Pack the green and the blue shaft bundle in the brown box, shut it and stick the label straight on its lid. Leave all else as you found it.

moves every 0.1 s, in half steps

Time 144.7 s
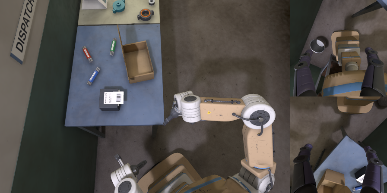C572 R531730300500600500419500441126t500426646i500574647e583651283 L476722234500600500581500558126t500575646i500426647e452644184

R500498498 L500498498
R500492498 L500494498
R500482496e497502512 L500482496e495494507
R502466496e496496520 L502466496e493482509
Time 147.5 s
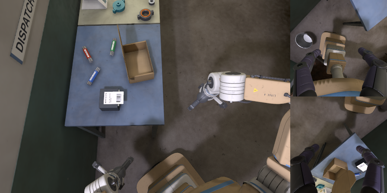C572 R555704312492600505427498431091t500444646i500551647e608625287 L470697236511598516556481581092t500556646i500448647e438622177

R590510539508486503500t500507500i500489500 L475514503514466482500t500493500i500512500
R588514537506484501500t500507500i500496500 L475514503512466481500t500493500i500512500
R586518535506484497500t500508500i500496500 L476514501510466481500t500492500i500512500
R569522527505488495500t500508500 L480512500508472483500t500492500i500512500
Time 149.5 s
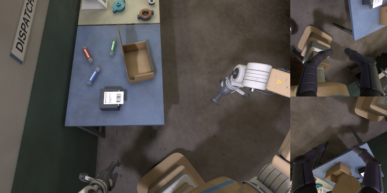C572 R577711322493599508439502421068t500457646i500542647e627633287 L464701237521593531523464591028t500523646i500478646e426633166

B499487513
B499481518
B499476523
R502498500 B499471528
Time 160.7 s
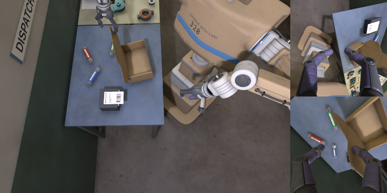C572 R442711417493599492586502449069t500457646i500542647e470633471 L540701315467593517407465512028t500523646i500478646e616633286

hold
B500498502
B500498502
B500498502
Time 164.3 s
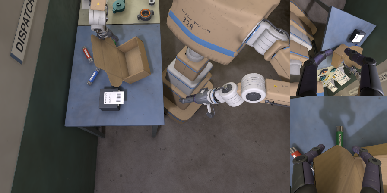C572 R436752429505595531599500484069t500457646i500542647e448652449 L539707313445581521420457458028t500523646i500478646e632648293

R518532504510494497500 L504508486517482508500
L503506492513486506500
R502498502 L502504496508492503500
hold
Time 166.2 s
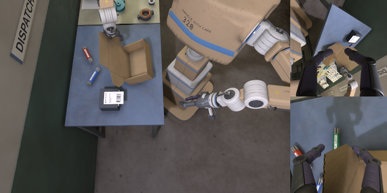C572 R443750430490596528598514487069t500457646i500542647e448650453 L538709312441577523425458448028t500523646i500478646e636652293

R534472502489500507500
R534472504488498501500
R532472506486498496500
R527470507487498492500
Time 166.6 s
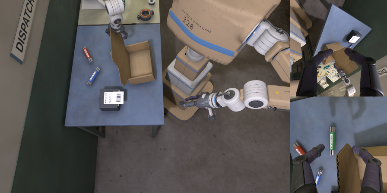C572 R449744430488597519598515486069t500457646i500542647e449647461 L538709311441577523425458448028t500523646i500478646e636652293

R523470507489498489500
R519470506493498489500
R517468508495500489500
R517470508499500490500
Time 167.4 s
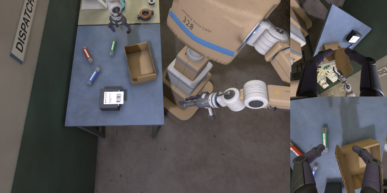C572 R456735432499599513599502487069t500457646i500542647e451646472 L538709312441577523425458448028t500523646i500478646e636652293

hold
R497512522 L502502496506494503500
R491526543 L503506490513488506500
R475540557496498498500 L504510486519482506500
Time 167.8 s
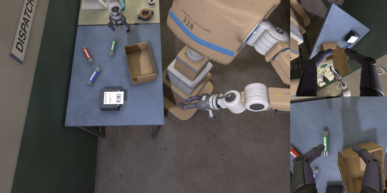C572 R454739438500599512599502487069t500457646i500542647e451649476 L538710310438574524429460442028t500523646i500478646e637654293

R458550561493496495500 L502514482525478509500
R446558560489494491500 L502516480527476509500
R439560551487494490500 L502516480527476509500
R437560521493496495500e497534506 L502516480529478510500
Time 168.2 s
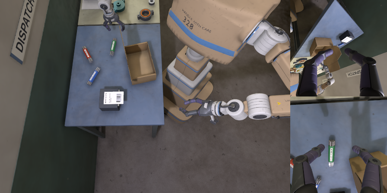C572 R443752449507600505599493490069t500457646i500542647e455661490 L538713306429565526443469424028t500523646i500478646e643661293

R440556481500500500500e474516448 L503516478531478510500
R457532436512504503500 L503516476531478510500
R474506412517506508500 L505516478531480510500
R500486419517504510500 L507516479531482508500
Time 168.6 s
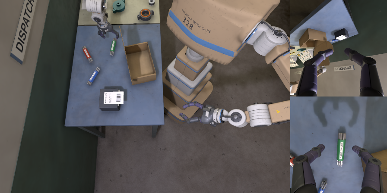C572 R434758438506599512599496488069t500457646i500542647e448661473 L538716302422556528455482412028t500523646i500478646e648667294

R515480441513504508500 L506514483531482508500
R516484472 L506512487525486507500
R507492491502500502500 L503508492519490506500
L500502496
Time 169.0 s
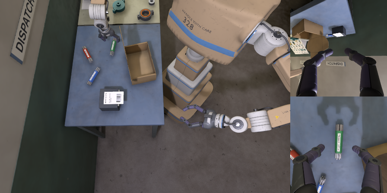C572 R436755430502598518599500486069t500457646i500542647e447659462 L539720298416546530466499406028t500523646i500478646e650671295

L500498500504498500500
hold
R502498502
R502502502t500506500i500494500 L502498502
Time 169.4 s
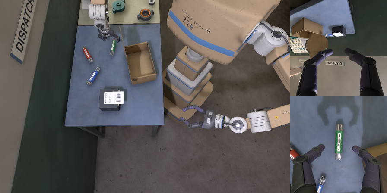C572 R436755430502598518599500486069t500457646i500542647e447659462 L538719298416546530466500406028t500523646i500478646e650672295

R502522502t500512500i500488500
R502544502t500512500i500488500
R500556500t500502500i500496500
R500560500t500511497i500484496
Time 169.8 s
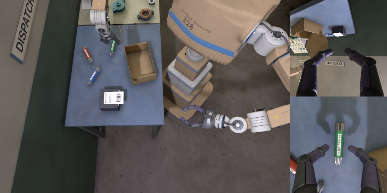C572 R436763430502598518599500486048t500468646i500532647e446664460 L538720298416546530466499406028t500523646i500478646e650672295

R502554502t500505499i500494499e498538486
R504546502t500514497i500482496e499536490 Le494496497
R502524502t500502501i500498501
Rt500497501i500505502
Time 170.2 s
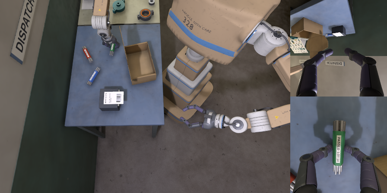C572 R436773430502598518599500486026t500478644i500520644e446670458 L538719298416546530466499406028t500523646i500478646e650671295

R502500500t500493502i500509503
hold
Rt500506500i500494500
R502496502t500512500i500489500
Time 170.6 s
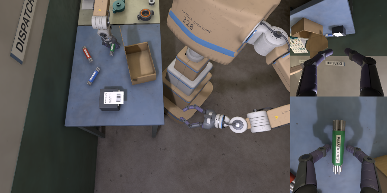C572 R436773430502598518599500486034t500475646i500525647e446670458 L538720298416546530466499406028t500523646i500478646e650671295

Rt500512500
R500496502t500505498i500491497
R502490502t500512494i500480491
R502468502t500520490i500468483
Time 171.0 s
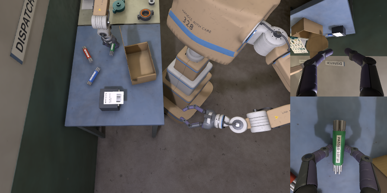C572 R436772431502598518599500486023t500479646i500519646e446670458 L538720298416546530466499406028t500523646i500478646e650671295

R502446504t500523489i500468483
R505440529499490492500i500468483
R509446558498480484500t500525489i500466482
R529464576496472479500t500524489
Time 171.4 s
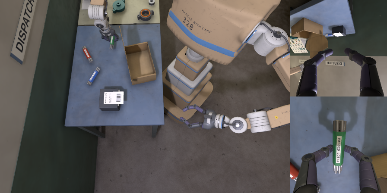C572 R437762436506598517600495493021t500481645i500518646e447665467 L538720298416546530466499406028t500523646i500478646e650671295

R551486579494468479500
R576498572494468481500
R593500560492468485500
R604496541493468489500
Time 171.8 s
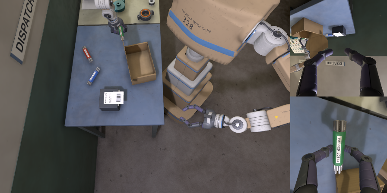C572 R454762452516598514596482520021t500481645i500518646e452667485 L538719298416546530466499406028t500523646i500478646e650671295

R606486521495466489500
R596470490497464490500e492488483 Le497500496
R583456462499462488500
R562444435501462490500
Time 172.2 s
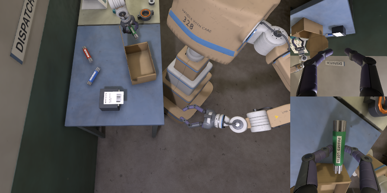C572 R473756448518597517586476545021t500481645i500518646e451665484 L538719298416546530466499406028t500523646i500478646e650671295

R548442417503462494500
R536446404500464502500e478448364
R529454397495464507500e497436359
R523466398492466513500e511442364
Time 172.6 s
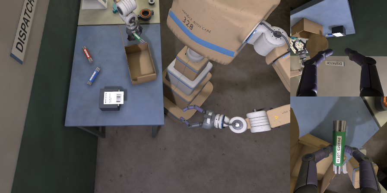C572 R479746428510597520572479566021t500481645i500518646e447655458 L538720298416546530466499406028t500523646i500478646e650671295

R520476406490468517500e523458376
R515484409487470521500e530472387
R512490415487474523500e537480394
R511494429489478521500e539474410
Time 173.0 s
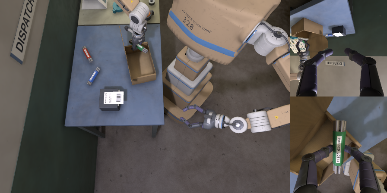C572 R482744409491599513558495581021t500481645i500518646e453648433 L538719298416546530466499406028t500523646i500478646e650671295

R508496449492482515500e540472432
R503494474e526480467
hold
R500496504498500500500
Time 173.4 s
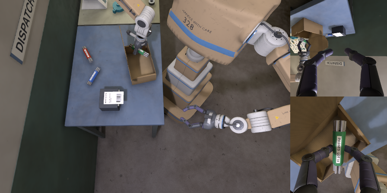C572 R482744404485598510554499584021t500481645i500518646e459644423 L539720298416546530466499406028t500523646i500478646e650671295

hold
R500496502
R500498502
R498518502
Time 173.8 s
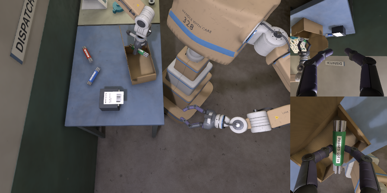C572 R482745404485598510553500585021t500481645i500518646e459644423 L539720298416546530466499406028t500523646i500478646e650671295

R498540502498500502500
R498564502
R500578502
R500582504
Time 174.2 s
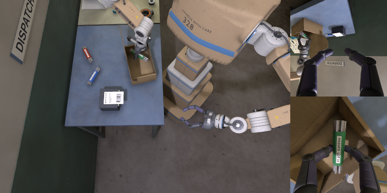C572 R481760404485598509554500584021t500481645i500518646e458655419 L538720298416546530466499406028t500523646i500478646e650671295

R502578504
R502562504
R500538502
R500518502
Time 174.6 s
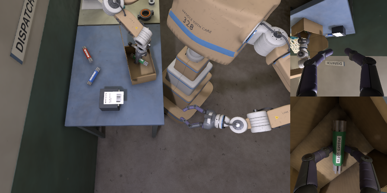C572 R481772404485598509553500584021t500481645i500518646e458667417 L539720298416546530466499406028t500523646i500478646e650671295

hold
hold
R502494502
R502496502t500518493i500473488
Rt500506498i500490497
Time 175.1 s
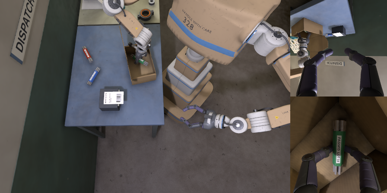C572 R481772404485598509553501585021t500481645i500518646e458668417 L539720298416546530466499406028t500523646i500478646e650671295

R500490502t500499500i500501500
R500466502t500497500i500503500
R500440502t500496500i500504500
R502420502t500483500i500517500
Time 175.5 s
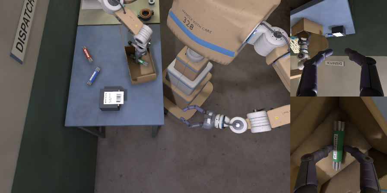C572 R481768404485598509553501585026t500478645i500521646e457664418 L538720298416546530466499406028t500523646i500478646e650671295

R502408504t500480500i500521500
R502398502502498500500t500484500
R502390498502494500500i500510500
R501386494500488500500e522394535
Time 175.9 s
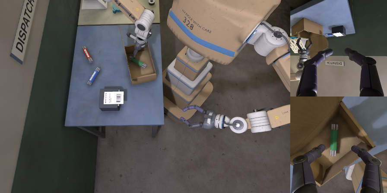C572 R482746403484598508552501586066t500459646i500540646e458647423 L539720298416545530466499406028t500523646i500478646e650671295

R501384492500484498500e529392544
R499384490500478498500e530406552
R497384488500474500500e528422554
R490384483500470500500e540422555
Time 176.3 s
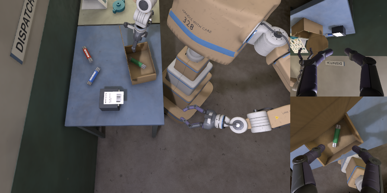C572 R481725401483598506541502591067t500458646i500542647e464627434 L539720298416545530466499406028t500523646i500478646e650671295

R484386482500466500500e541430557
R474396481500462500500
R466404482500460500500
R454422480500460500500e522472535
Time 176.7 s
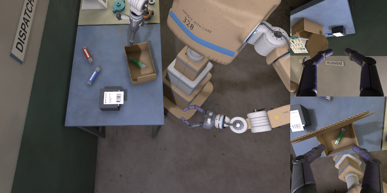C572 R476700396482598500513502599067t500458646i500542647e470615445 L539720298416545530466499406028t500523646i500478646e650671295

R446438481498462502500
R438458480498460502500
R436480482498460502500
R428504481498460504500
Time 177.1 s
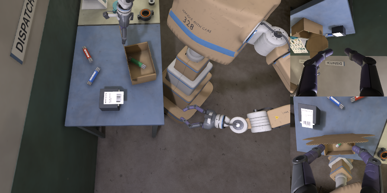C572 R466691392483598495489503599067t500458646i500542647e471614450 L539720298416545530466499406028t500523646i500478646e650671295

R424526481496460503500
R422550480496460503500
R420568478495460505500
R424578479495464505500e451562486
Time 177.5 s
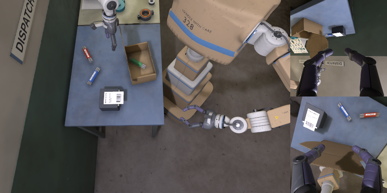C572 R450698387484598488461505592067t500458646i500542647e464621449 L539720298416546530466499406028t500523646i500478646e650671295

R430582481495466505500e445576487
R431588484495466507500e447584487
R431588484495468507500e455584488
R432592482495468507500e461588487
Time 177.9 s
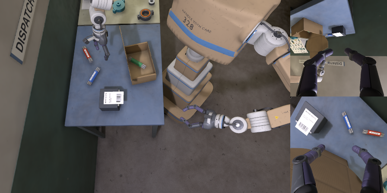C572 R433718382485597482437505578067t500458646i500542647e454637447 L538720298416546530466499406028t500523646i500478646e650671295

R433592484495468507500e472576484
R435592484495468509500e480568481
R435590484493468509500e487560476
R435592484493468509500e489568471
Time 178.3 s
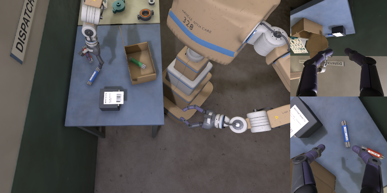C572 R419738378485596476421503561067t500458646i500542647e449651443 L538720298416546530466499406028t500523646i500478646e650671295

R437588484493470509500e494570465
R449576486495474509500
R463556489495480507500
R480532496
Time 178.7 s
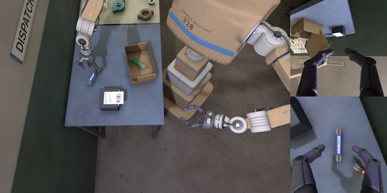C572 R408752375485594471412500547067t500458646i500542647e449663437 L538720298416546530466499406028t500523646i500478646e650671295

R496510500498496504500
hold
hold
hold
